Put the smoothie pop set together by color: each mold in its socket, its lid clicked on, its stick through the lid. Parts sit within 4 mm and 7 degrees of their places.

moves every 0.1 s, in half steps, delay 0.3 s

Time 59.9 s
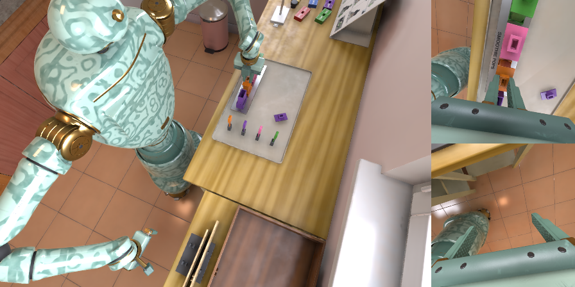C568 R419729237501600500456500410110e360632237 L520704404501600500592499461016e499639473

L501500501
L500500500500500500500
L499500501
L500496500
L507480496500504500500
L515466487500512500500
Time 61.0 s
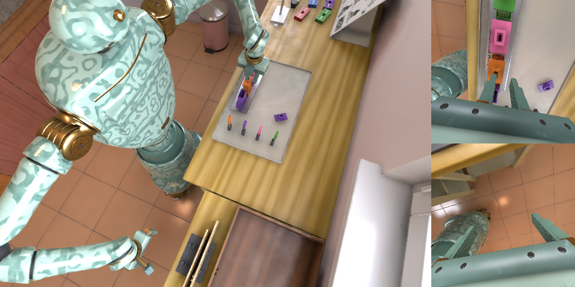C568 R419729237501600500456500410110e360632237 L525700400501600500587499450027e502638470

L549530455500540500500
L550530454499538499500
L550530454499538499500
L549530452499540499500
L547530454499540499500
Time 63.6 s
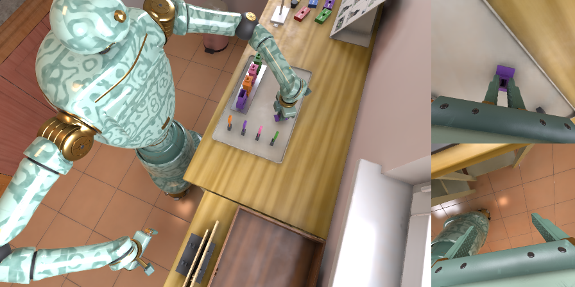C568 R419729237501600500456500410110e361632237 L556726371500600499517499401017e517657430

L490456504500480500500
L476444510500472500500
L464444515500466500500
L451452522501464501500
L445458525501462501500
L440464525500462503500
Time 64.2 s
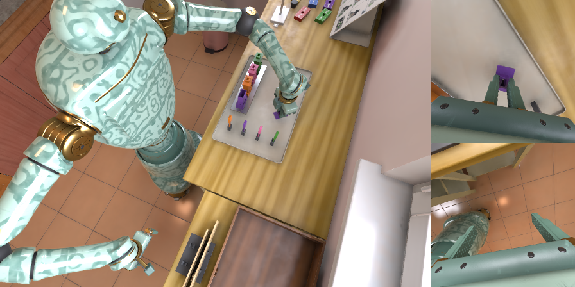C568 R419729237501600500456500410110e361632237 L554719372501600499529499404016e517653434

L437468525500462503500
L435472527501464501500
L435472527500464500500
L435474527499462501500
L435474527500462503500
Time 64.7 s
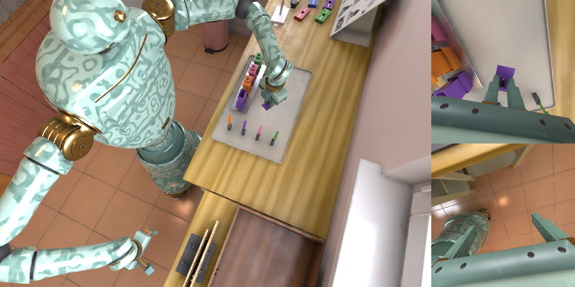C568 R419729237501600500456500410110e361632237 L540708378501600499560499420016e515646446

L435474527501462501500
L435478527501464501500
L442488525500468503500
L452498521500472503500
L473502510501484501500
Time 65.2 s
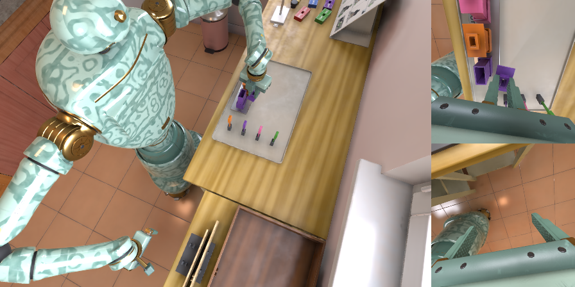C568 R419729237501600500456500410110e361632237 L525701384501600499581499441016e511640456

L492500503
L500500500500500500500
hold
L499498501
L499500501
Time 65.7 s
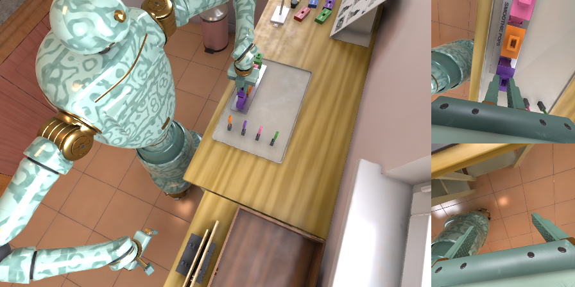C568 R419729237501600500456500410110e361632237 L513699389500600500592500461016e509639460

L500506500
L501514499501498499500
L500518500
L500518500
L500518500
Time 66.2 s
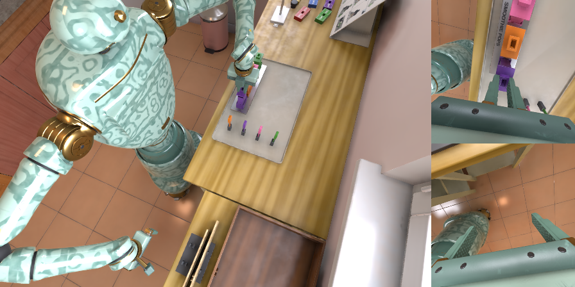C568 R419729237501600500456500410110e361632237 L513700389501600500592499461016e509639461

L500516500
L499520501
L499528501
L499528501
L499526501500500503500
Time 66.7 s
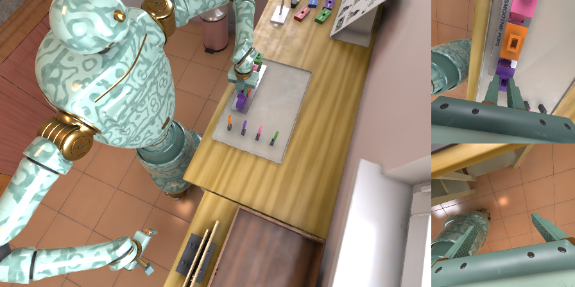C568 R419729237501600500456500410110e361632237 L514704389501600500592499462016e509641460

hold
hold
L499512501
L499502501501500501511
L500498500
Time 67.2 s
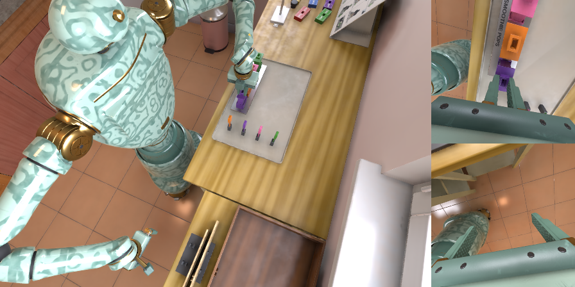C568 R419729237501600500456500410110e361632237 L513704389501600500592499462016e509641460

L499498501500500500500
hold
L499496499
L504478487
L511460472500500500497
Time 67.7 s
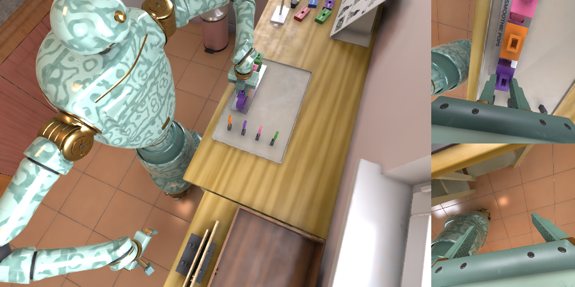C568 R419729237501600500456500410110e361632237 L513704389501600501592500462027e509641460

L523458442
L534470413501502501500e545478410
L539482396e543486397
L540490392
L539496393499502501500
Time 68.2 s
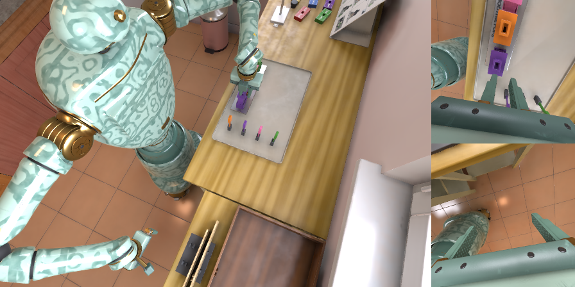C568 R419729237501600499456500410110e361632237 L517697380500600501592500462024e513638454

L539500399
L534508416
L521516440
L509512470499502499500
hold
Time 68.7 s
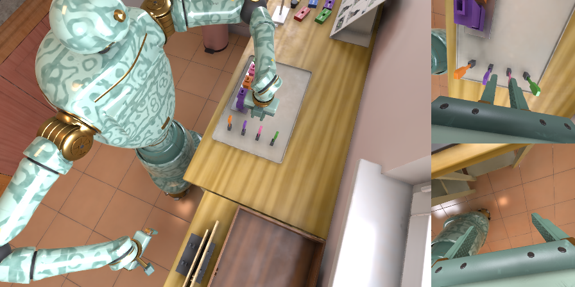C568 R419729237501600500456500410110e360632237 L527695352498600501592502460024e521637426

L501500501
hold
L500500500
hold
L500504500500498500500
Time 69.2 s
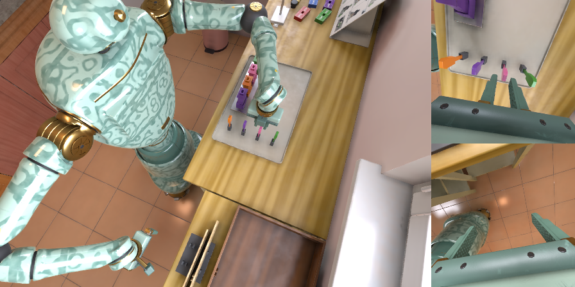C568 R419729237501600500456500410110e360632237 L529697346499600501591502459024e521638417

L503512497
L501526496
L500542497
L500542500
L500526503
L500510500499500501500
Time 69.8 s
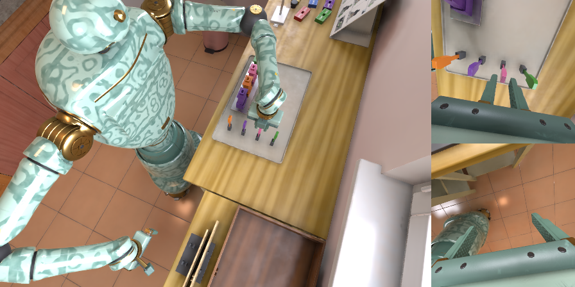C568 R419729237501600500456500410110e360632237 L530701346498600501592502460024e521640416

hold
hold
hold
L499498501500500500483
hold
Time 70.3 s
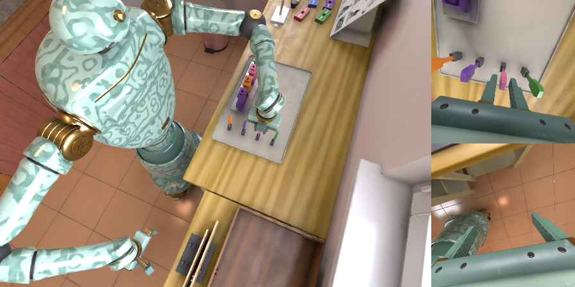C568 R419729237501600500456500410110e360632237 L530706346498600501592502460024e520644416

hold
hold
L500486500501500499497
L500462500
L500432503
L499408507500498500500
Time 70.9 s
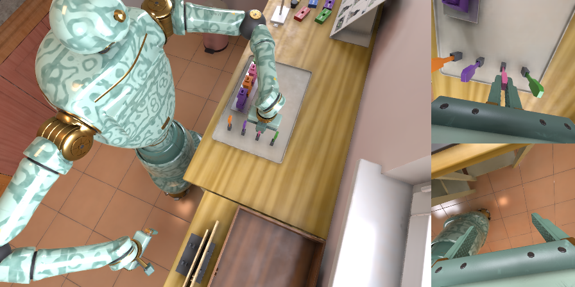C568 R419729237501600500456500410110e360632237 L530706346498600501592502460009e520644416

L498404528
L497422561
L497448589
L496468605500498500500
L494480610
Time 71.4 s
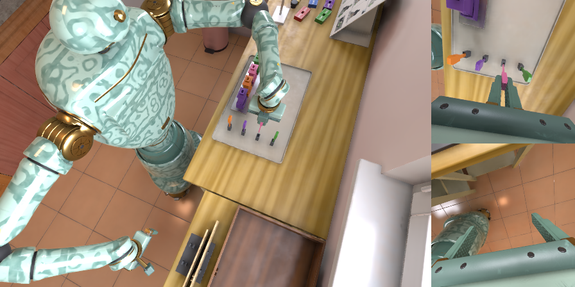C568 R419729237501600500456500410110e360632237 L530688348499600501592502461009e521633419

L492484612
L492484612
L494484613500498500500
L495484612
L495482612
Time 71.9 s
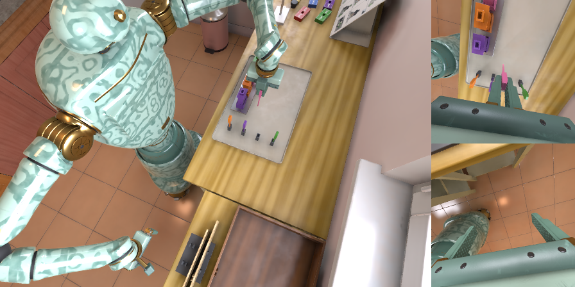C568 R419729237501600500456500410110e360632237 L529679374499600500592501462009e517628445

L495484612
L494486613
L493494599500498500500
L497506575
L498512545
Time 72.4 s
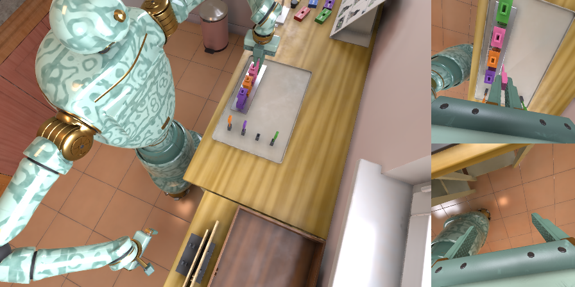C568 R419729237501600500456500410110e360632237 L528674403500600500593500462009e502629470

L499506521
hold
hold
hold
L497506500501504499500
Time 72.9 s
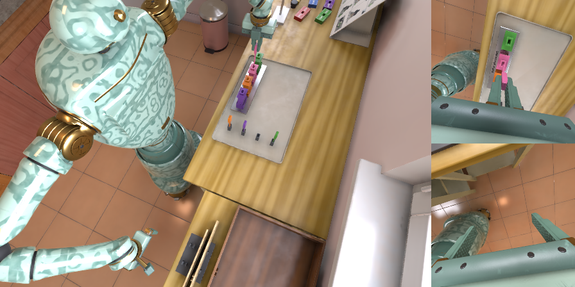C568 R419729237501600500456500410110e360632237 L527675420500600500593500463009e490631481

L496512499503506497500
L496518499
L499524501
L499540501
L500556500
L499570501
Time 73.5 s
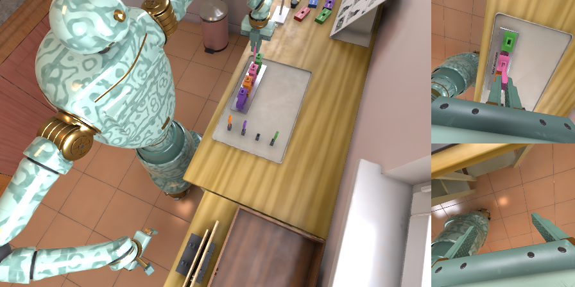C568 R419729237501600500456500410110e360632237 L526677420501600501592499461009e490631481

L499576501
L499564501
L499546501
L499524501
hold
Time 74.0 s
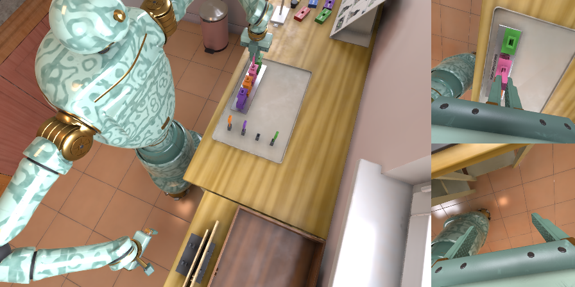C568 R419729237501600500456500410110e360632237 L526692420501600501592499461009e489633481

hold
hold
L500504500500500500513
L500498500
L499476499
L493454487
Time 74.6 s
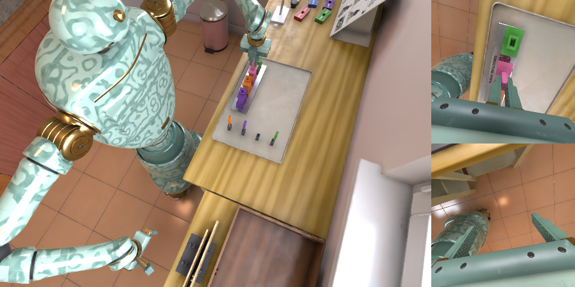C568 R419729237501600500456500410110e360632237 L526697420502600501592499461009e489634481

L478462451
L464486416499500501503
L457502400e564496442
L454510398
L454512398501500501500
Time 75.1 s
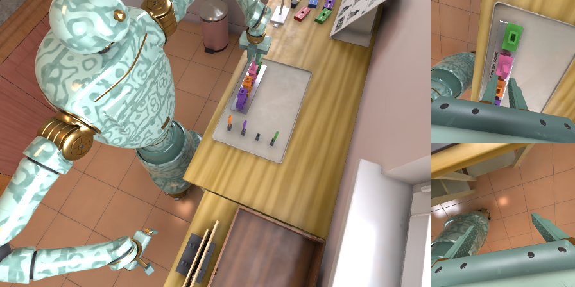C568 R419729237501600500456500410110e360632237 L524691416502600501592499461022e492634480

L453514396
L454514398
L454514398499500501500
L454514398
L457514400499500501500
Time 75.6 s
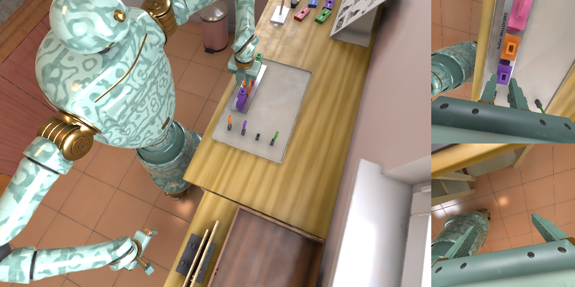C568 R419729237501600500456500410110e360632237 L513693389501600502592500461025e510633460

L466510417
L475506440
L485504469
L494502489499500501500
hold
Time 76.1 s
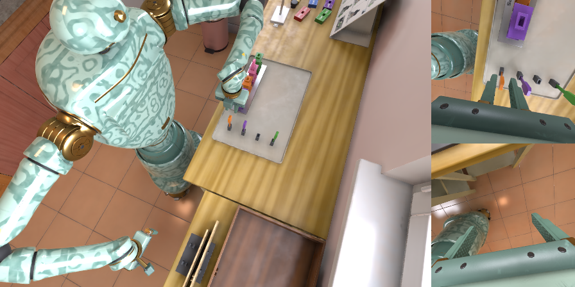C568 R419729237501600500456500410110e360632237 L501697363500600502592501461025e520634431

hold
L503526500499500501500
L503550497497502503500
L501546499
L500524500
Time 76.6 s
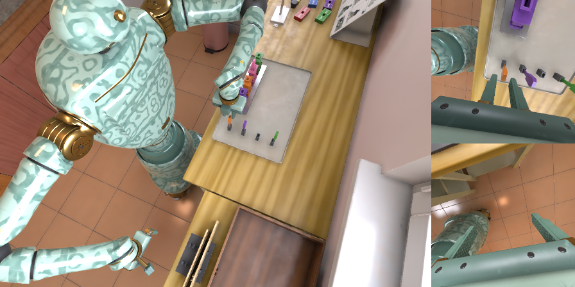C568 R419729237501600500456500410110e360632237 L499697359499600501592502461025e521635427

L499508501
L499502501
hold
L500500500500500500482
hold
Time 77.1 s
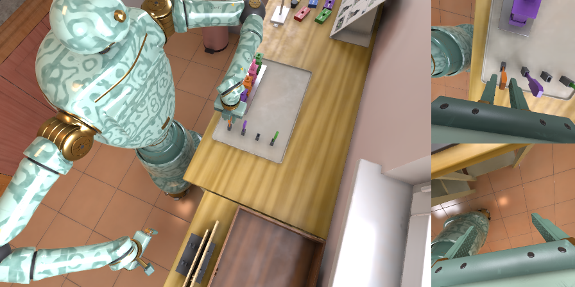C568 R419729237501600500456500410110e360632237 L500706358498600500592502460025e520641427

hold
hold
L499494501
L499472501
L501446501
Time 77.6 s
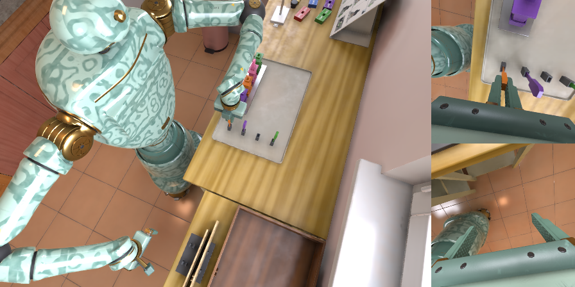C568 R419729237501600500456500410110e360632237 L500706358498600500592502460009e520641427

L504420507
L506402517
L516402538
L525414560501500499500
L536436581
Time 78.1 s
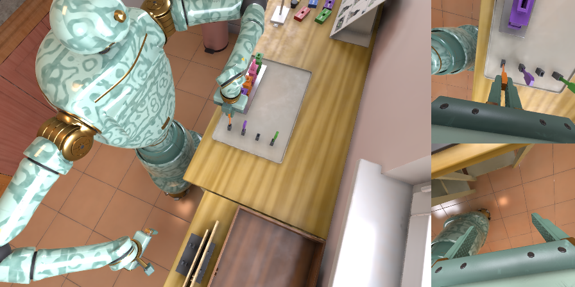C568 R419729237501600500456500410110e360632237 L500693359498600500592502460009e521634428

L539458595500500500500
L542474601500500500500
L544482604
L544486604501500499500
L542492601
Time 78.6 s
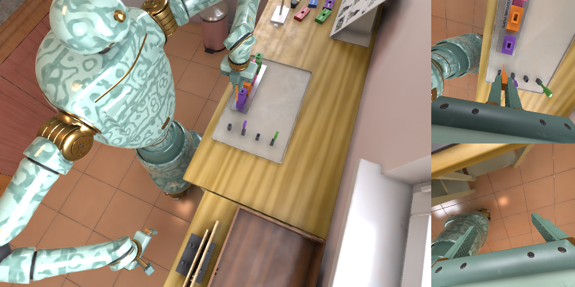C568 R419729237501600500456500410110e360632237 L508675378499600499592501460009e515623448

L534502583501500499500
L525510560
L513508532
L504504513
hold
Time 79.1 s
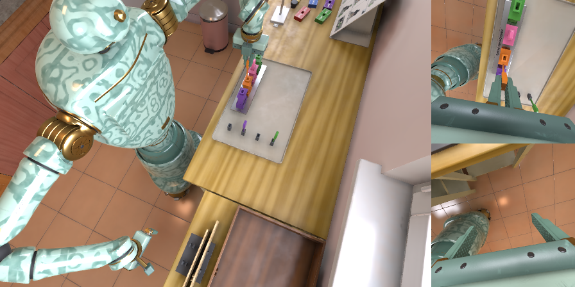C568 R419729237501600500456500410110e360632237 L519674402500600499592500460009e501627471

hold
L499506499501498499500
L499516499501496496500
L499522499
L499524501
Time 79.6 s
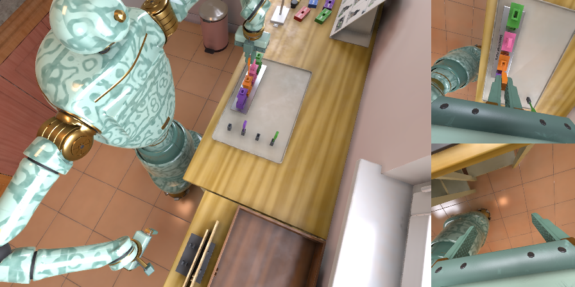C568 R419729237501600500456500410110e360632237 L520675405500600500592500460009e499628473

L499538501
L500556500
L500570500
L499576501
L499564501
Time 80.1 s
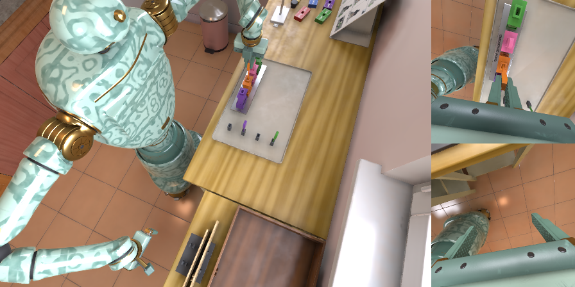C568 R419729237501600500456500410110e360632237 L520683404501600500592499461009e499630473

L499544501
L501522501
hold
hold
hold
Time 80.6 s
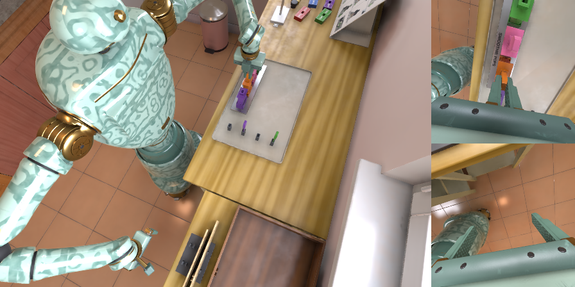C568 R419729237501600500456500410110e360632237 L520697404501600500592499461009e499635473

L500504503500500500513
L499496501
L500476497
L500454486
L495464451
L491488414501502501503
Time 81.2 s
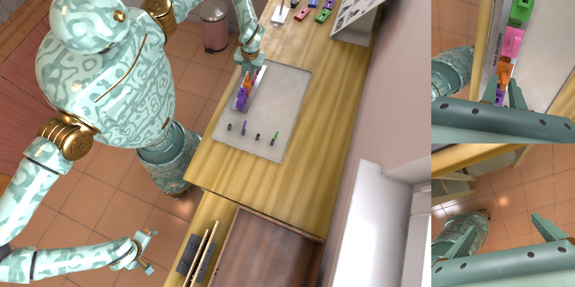C568 R419729237501600500456500410110e360632237 L520697405501600500592499461022e499635473

L491506394e570492404
L489514390
L489516390499500501500
L489516393
L489516393499502501500
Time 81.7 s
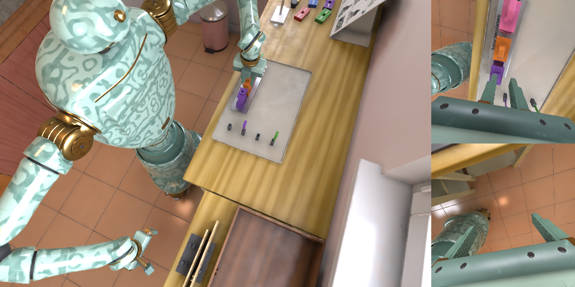C568 R419729237501600500456500410110e360632237 L518691389500600501592500461025e509632460

L489516396
L491514414
L495510436500500500500
L497504466
hold
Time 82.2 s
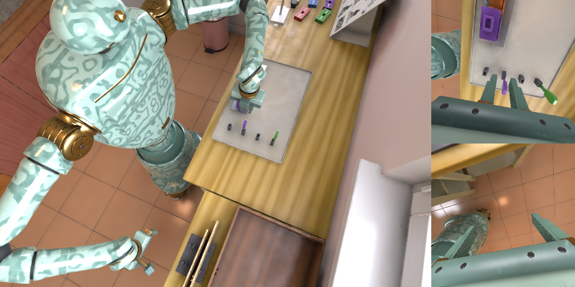C568 R419729237501600500456500410110e361632237 L516696360499600501592501460025e520633431

L500500500
hold
hold
hold
L500528503499500501500
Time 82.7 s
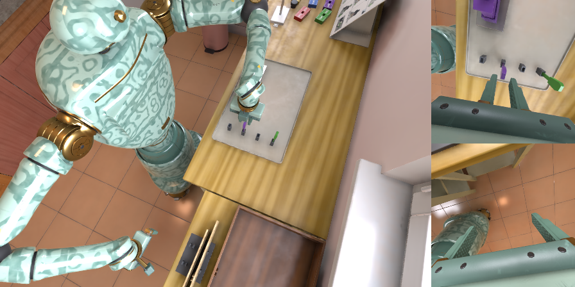C568 R419729237501600500456500410110e361632237 L515697352499600501592502460025e521634422

L500552506
L499546504499498501500
L499524501
L499508501
hold
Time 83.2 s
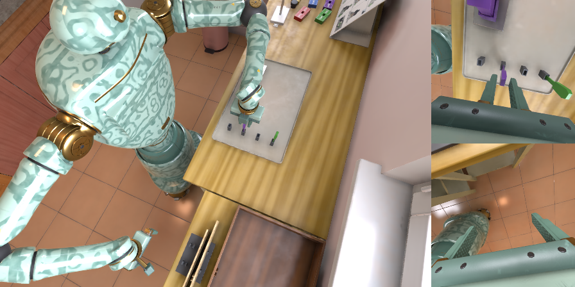C568 R419729237501600500456500410110e360632237 L515704352498600501592502460025e521638423

L500500500
L500500500500500500482
hold
hold
hold
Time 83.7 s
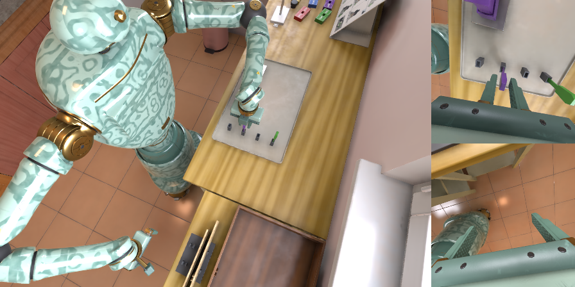C568 R419729237501600500456500410110e360632237 L515706352498600500592502461022e521640423

L499494501
L500474500
L500446500
L500418506
L499400516
L498398534
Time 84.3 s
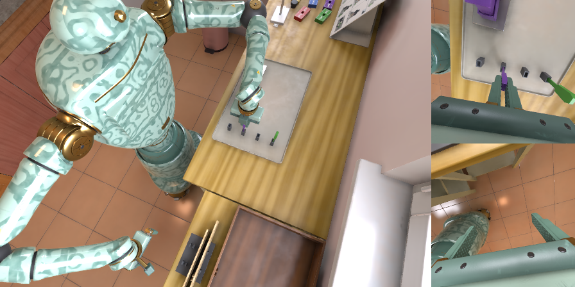C568 R419729237501600500456500410110e361632237 L515704352498600500592502461009e521639423

L495410557
L496432582500500497500
L495456601
L495474609
L494482608
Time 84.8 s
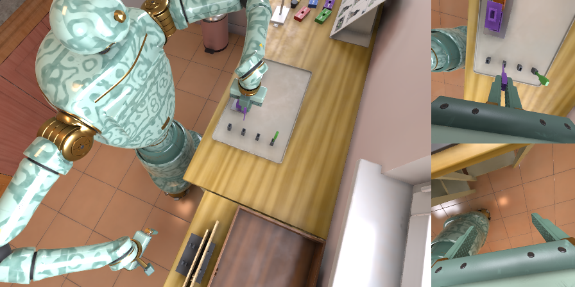C568 R419729237501600500456500410110e360632237 L515680359499600500592501461009e520624431

L495496586
L496506562
L498508534
hold
L500502503500502500500
